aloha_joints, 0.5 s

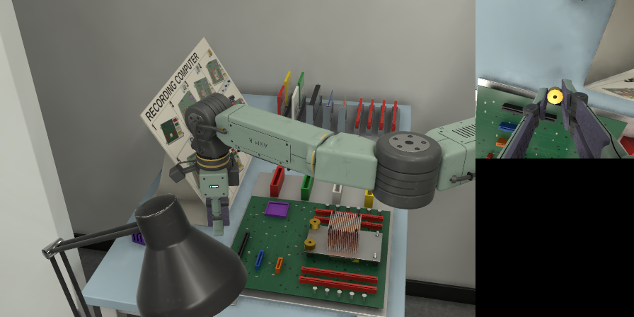R joints -51 95 92 76 85 89 -40, 823 143 59, 1 0 -100, 27 -96 0, 19. Torso joints 620. Base. Camera 509 1024 809, 24 -81 -54, -97 -25 -5
[-0.895, 1.652, 1.606, 1.320, 1.491, 1.551, -0.698, 0.16, 0.620, 0.000, 0.000, 0.000]

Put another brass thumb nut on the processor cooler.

[-1.186, 1.723, 1.504, 1.758, 1.413, 1.611, -0.895, 0.11, 0.621, 0.000, 0.000, 0.000]
